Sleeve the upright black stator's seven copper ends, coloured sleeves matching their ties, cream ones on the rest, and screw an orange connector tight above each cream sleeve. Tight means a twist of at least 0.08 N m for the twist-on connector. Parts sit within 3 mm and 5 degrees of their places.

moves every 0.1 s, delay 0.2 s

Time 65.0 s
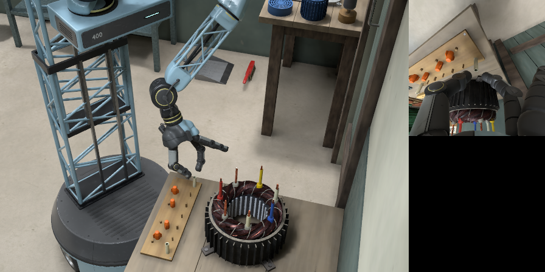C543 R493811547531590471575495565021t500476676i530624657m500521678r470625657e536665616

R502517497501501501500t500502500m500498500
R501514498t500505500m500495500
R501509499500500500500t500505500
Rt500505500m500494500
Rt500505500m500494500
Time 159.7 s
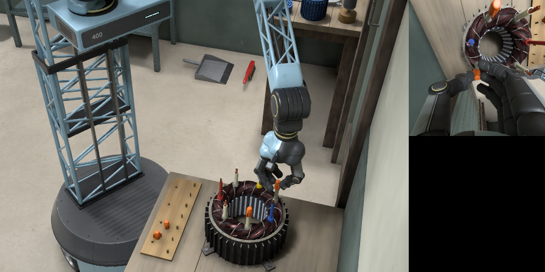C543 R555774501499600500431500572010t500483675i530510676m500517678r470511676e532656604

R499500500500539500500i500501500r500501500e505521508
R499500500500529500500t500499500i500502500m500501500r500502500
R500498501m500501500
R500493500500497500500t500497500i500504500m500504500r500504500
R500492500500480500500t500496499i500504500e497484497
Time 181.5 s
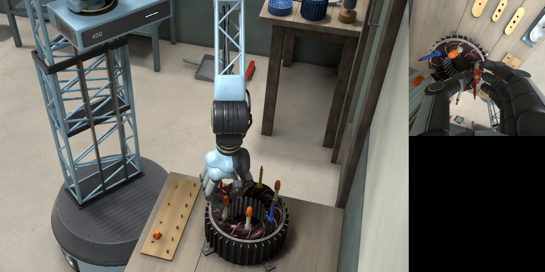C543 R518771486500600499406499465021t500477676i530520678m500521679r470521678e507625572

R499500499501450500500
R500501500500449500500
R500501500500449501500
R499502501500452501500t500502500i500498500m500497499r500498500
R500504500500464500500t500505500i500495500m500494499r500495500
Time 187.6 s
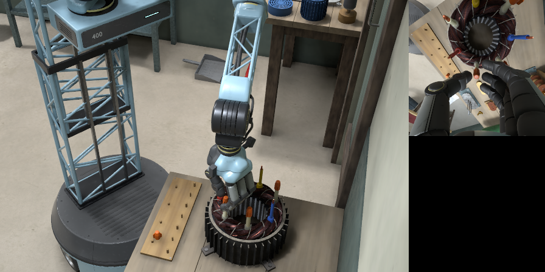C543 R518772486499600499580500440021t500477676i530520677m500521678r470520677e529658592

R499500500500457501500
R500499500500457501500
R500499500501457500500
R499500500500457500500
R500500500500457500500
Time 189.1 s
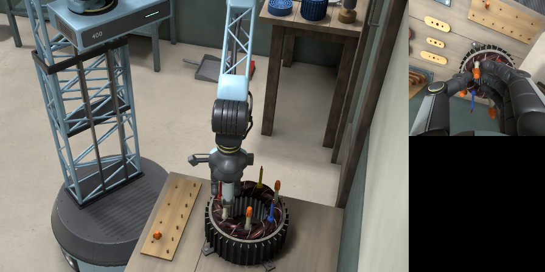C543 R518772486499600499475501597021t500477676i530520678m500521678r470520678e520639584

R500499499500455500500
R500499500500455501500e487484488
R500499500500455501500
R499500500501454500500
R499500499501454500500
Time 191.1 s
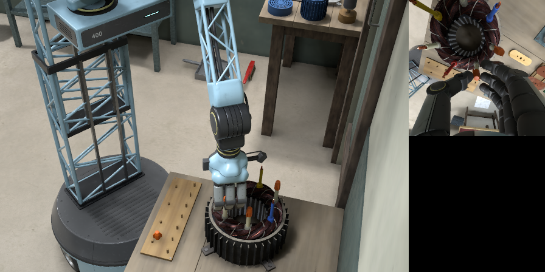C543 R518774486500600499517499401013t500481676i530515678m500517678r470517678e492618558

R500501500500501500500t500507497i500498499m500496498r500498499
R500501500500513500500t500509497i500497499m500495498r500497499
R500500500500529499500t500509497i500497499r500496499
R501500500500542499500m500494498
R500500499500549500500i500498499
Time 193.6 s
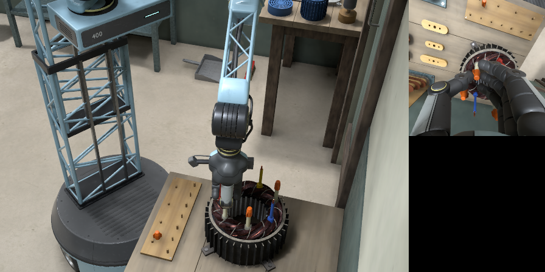C543 R518774486500600499521501598014t500481676i530511676m500518678r470513676e525648587

R500493501500494500500t500498499i500504500m500504500r500504500
R499492500500478500500t500498499m500503500
R499495500500465500500m500501500
R499499500500458501500i500504501r500503501
R499500500500456501500t500499501i500505501r500503501
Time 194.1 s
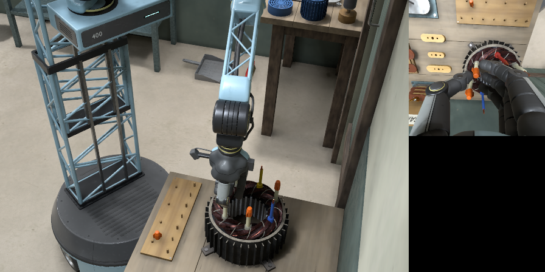C543 R518772486500600499517501599020t500479675i530515676m500521678r470516676e524646588

R500500500500456500500
R500499500501456500500i500503501r500503501
R499500500501456501500i500502501
R500500500500456500500
R500500500500455500500
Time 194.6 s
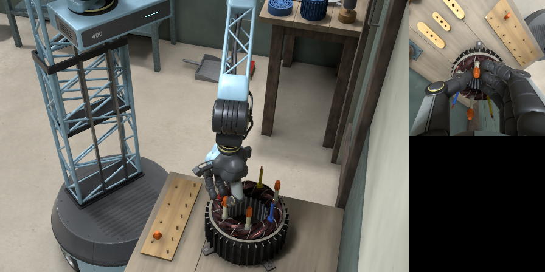C543 R518772486500600499441500581021t500477676i530520677m500521678r470520677e520639583

R499499500500455500500
R499499499500454500500e491489492
R499500499500454500500
R501500500500454500500
R500500500500454501500
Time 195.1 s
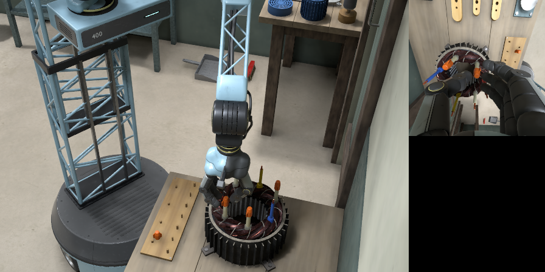C543 R518772486500600499400500503021t500477676i530520678m500521678r470521678e515633579

R499499499500453501500
R500499500500453500500
R500500500500453500500
R499500500500452500500
R500501500501451501500
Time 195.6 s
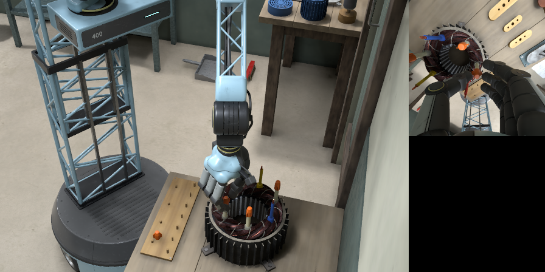C543 R518772486500600499426500433021t500477676i530520678m500521678r470521678e508626572

R500501499501451501500t500501500m500499500
R500504500500460500500t500505500i500496500m500496500r500496500
R499506500500472500500m500495500e481492482
R499505500500485500500t500505500i500495500m500495500r500495500e483494483
R500502499500494500500t500504500i500495500m500499500r500495500
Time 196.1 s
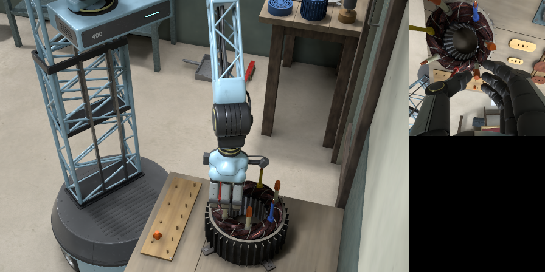C543 R518773486500600499498499400017t500479676i530519678m500519678r470520678e499621564

R500501500t500503499i500499500m500499500r500500499
Rt500506497i500499499m500498499r500499499
Rt500509496i500498499m500495498r500498499
R500501500500513499500t500510495i500497498m500494497r500497499
R500501500500530499500t500510496m500494498
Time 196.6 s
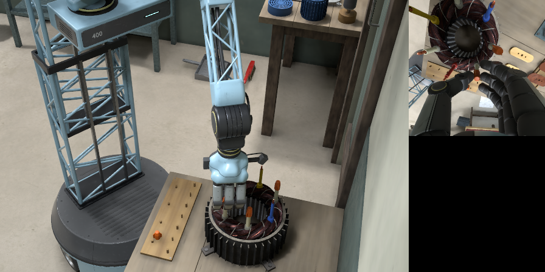C543 R518774486500600499507499400012t500482676i530515677m500517678r470516677e497620562

R500500499500542500500t500510496i500497499m500493498r500497499
R500500499500547500500
R500500499500549500500i500499500
R499500499500549500500t500509497
R499500499499549500500m500492497
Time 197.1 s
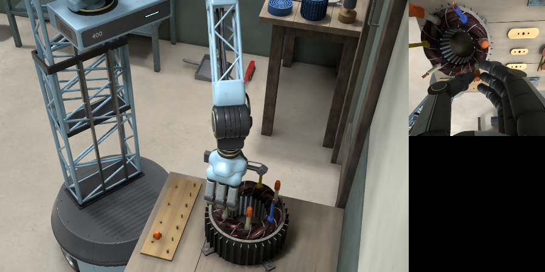C543 R518774486500600500448500415011t500484675i530511676m500518678r470512676e504624568

R499500499499548500500e520516518
R499501500499547500500
R499501500500547499500t500510496
R499500500500546499500m500491497
R499500500500545500500
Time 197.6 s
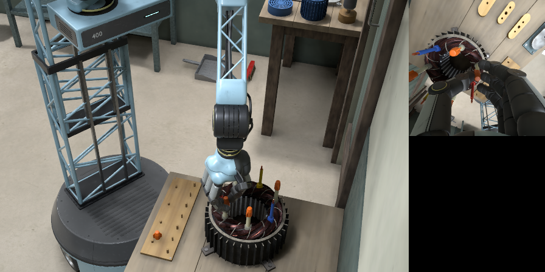C543 R518774486500600499400500495011t500484675i530511676m500518678r470511676e513632576

R499501501500545500500
R499501501500545500500
R499501501500545500500
R499500502500544500500t500509497
R499501502500543500500t500506498m500494498e512518513
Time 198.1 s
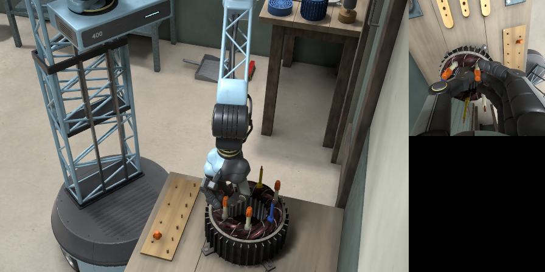C543 R518774485500600499423500564011t500484675i530511676m500518678r470511676e519639581

R500501502500543500500t500502499m500498499e513521514
R500501502500543500500t500500499m500501500
R500501502500538500500i500501500m500501500r500501500
R499501501500529500500t500500499i500502500m500501500r500502500
R499498501t500500499m500502500
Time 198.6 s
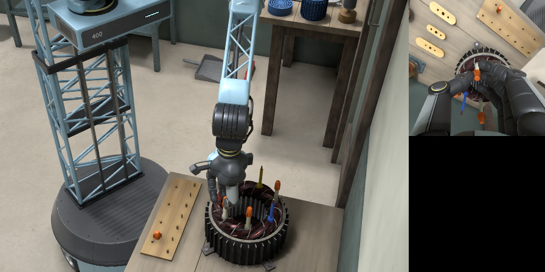C543 R518774486499600499497501600014t500481675i530511676m500518678r470511676e524648587

R500493501500496500500t500497500i500504500m500504500r500504500
R500492501500479500500m500503500
R500495500500466500500m500501500
R500499500500459500500t500498500i500504501r500504501
R500500499500457500500i500504501r500504501
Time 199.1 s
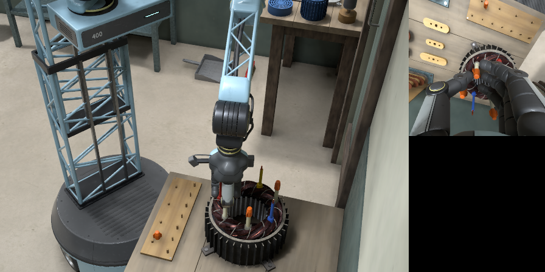C543 R518772486499600499490501599019t500479675i530515676m500521678r470515676e524645587

R499499499500456501500i500505502r500504502e494490493
R499500500501455501500
R500500500501455500500t500499501r500502501e484478485
R500500500500455500500e480473482
R499498499500455500500
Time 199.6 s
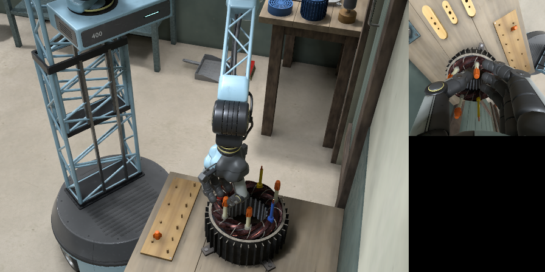C543 R518772486499600499421500562020t500478675i530520678m500521678r470520678e519637582

R500499500500454500500
R501500500500454500500
R500500500500453500500
R499499500500453500500
R500500500501452501500
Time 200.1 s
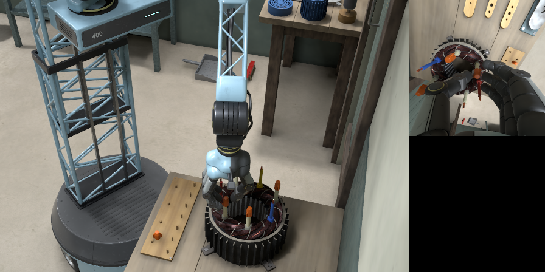C543 R518772486500600499403500475021t500477676i530520678m500521678r470521678e510628574

R500500500501453501500
R500500500500454500500
R500499500500455500500e478485483
R499500500501453500500
R500501499501452500500t500502500i500499500m500499500r500499500
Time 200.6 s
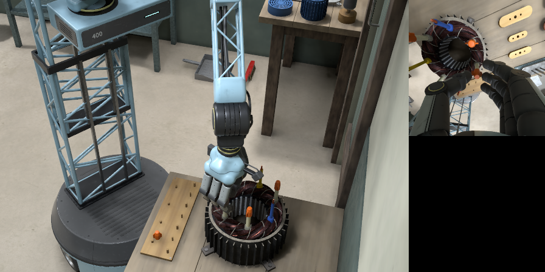C543 R518772486500600499456499410021t500477676i530520678m500521678r470521678e501621567

R499506500500461500500t500506500i500495500m500495500r500495500
R500510500500474500500e486499484
R500508500500487500500t500506500i500495500m500495500r500495500e489500487
Rt500502500i500499500m500499500r500499500e494500494
R499500500500499500500t500505498i500499499m500498499r500499499
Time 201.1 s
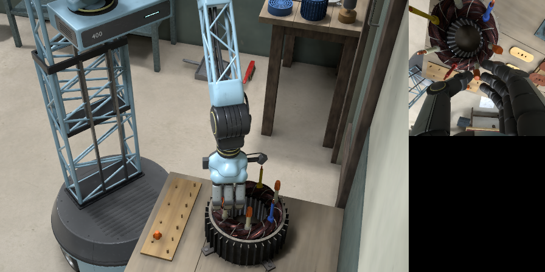C543 R518775486500600500513500401014t500481676i530517678m500518678r470517678e493619559

Rt500510496i500497499m500497499r500498499
Rt500513494i500496498m500494497r500496498
R500500499500503500500m500494498
R500500499500516500500i500497499m500493498r500496499
R500499498500531500500t500511496
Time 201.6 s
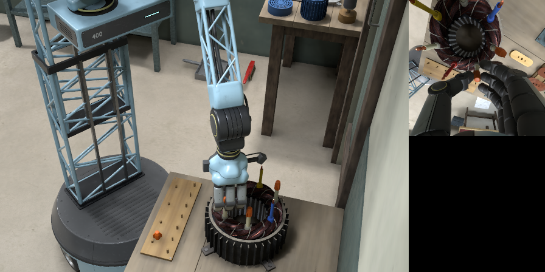C543 R518775486500600500514500401012t500483675i530512676m500518678r470513676e493619559

R500499498500543500500t500510496
R500499498499550500500
R499499498499552500500
R499499499500551499500
R499499499500550499500m500492497
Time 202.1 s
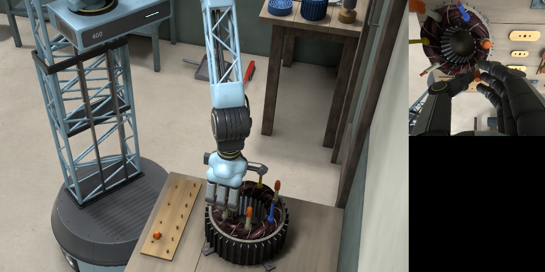C543 R518775486500600500443500418011t500483675i530511676m500518678r470510676e501623565

R499499499500550500500
R499499499500550500500i500499500
R499500499499549500500
R499500499499548500500e519516517
R499499500500547500500
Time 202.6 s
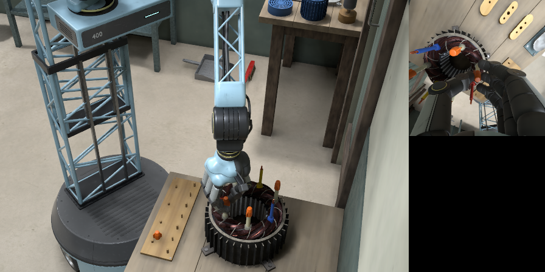C543 R518775486500600500401500484011t500483675i530510676m500518678r470510676e510629572

R499499500500546500500
R499500500500545500500
R499499500500545500500m500491497
R499500501500545500500
R499500501500545500500
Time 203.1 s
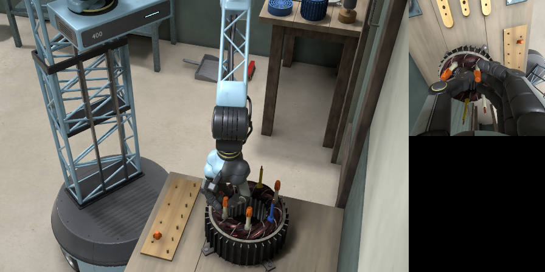C543 R518775486500600500422500563011t500483675i530510676m500518678r470510676e517637579

R499499501500544500500
R500500501500535500500
R500500501500525500500
R500499501500519500500
R500500501500518500500
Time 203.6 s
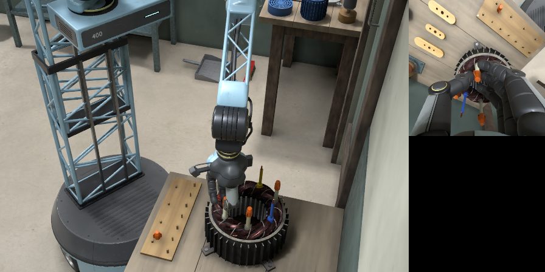C543 R518776485500600500484500599011t500483675i530510676m500518678r470510676e521643583

R500500501500518500500
R500499501500518499500
R500500501499518500500
R500500502500518500500
R500500502500518500500
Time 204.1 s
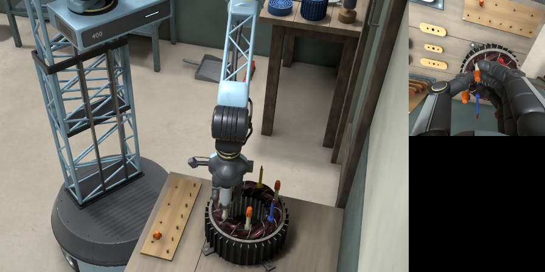C543 R518776485500600499521501598012t500483675i530510676m500518678r470510676e523646584

R500500501500518500500
R500499501500514500500
R500500501500509500500
R500500501500506500500
R500500500500498500500
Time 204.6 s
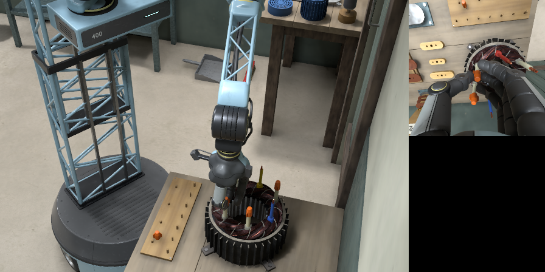C543 R518775485499600499545501589012t500483675i530510676m500518678r470510676e524648586

R500500500
hold
hold
hold
R500499501t500505498m500495498
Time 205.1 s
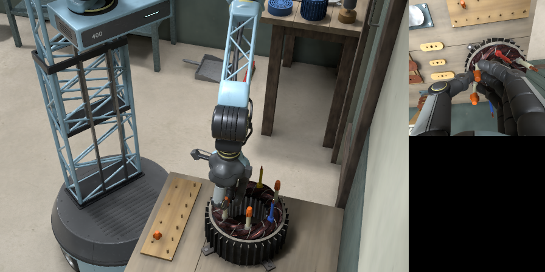C543 R518776485499600500544501590012t500483675i530510676m500518678r470510676e524648585

R500497501t500501500m500499500
R500496500t500499500i500501500m500501500r500501500
R500494500
R500488500t500499499i500502500m500501499r500502500
R498482501500500500500i500502500m500501499r500502500
R490477502500498500500t500495500i500508501m500505500r500507501
R480475503500496500500t500494500i500510501r500509501
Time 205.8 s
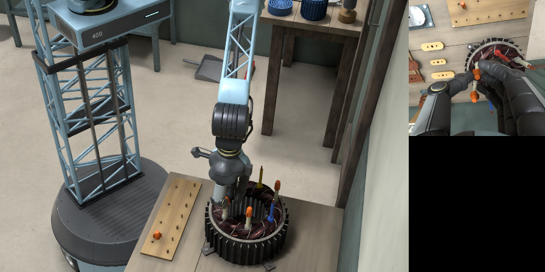C543 R518772485500600499544501590015t500482675i530511676m500520678r470511676e524645587

R466479504500495500500i500509501m500502500r500509501
R454487506501495500500i500506501r500506501
R447494507501495500500
R446498507500495500500t500499501i500502501r500502501
R448506508500494500500
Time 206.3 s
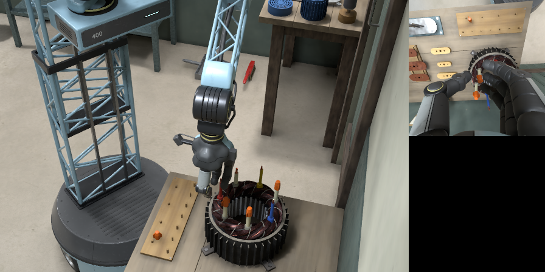C543 R502762488500600499537500593025t500476675i530521677m500524678r470521677e519633586

R451514507500494501500
R456527506501494501500
R464536504501495501500
R473544504500495500500e497523475
R480548503500495500500
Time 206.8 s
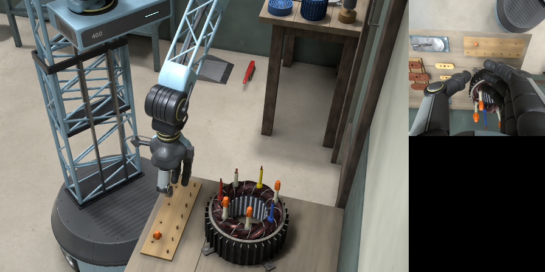C543 R475772491500600500526500596025t500475676i530523678m500524678r470523678e513632575

R486550502500494500500
R490550501500494500500
R494546501500495500500
R497540501499496500500
R498533501499497500500
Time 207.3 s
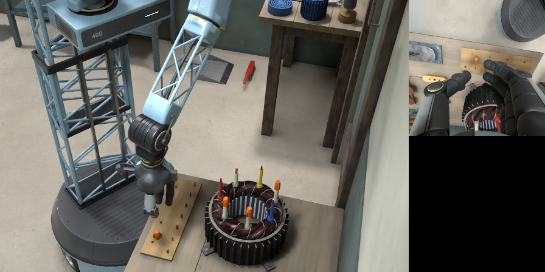C543 R468795493500600501517499598025t500475676i530523678m500524678r470523678e512648563

R499528500
R500521500
R500515500
R500509501
R500504500e501506500
